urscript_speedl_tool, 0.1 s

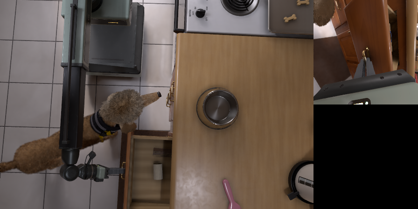R -167 1150 -215, 78 61 -9, 61 -79 -2, 7. Camera 1925, 1 100 10, 100 -1 0

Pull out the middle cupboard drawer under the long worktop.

speedl(in_tool([-0.007, -0.108, -0.138, 0.00, 0.00, 0.00]), a=5)
rq_move(255)
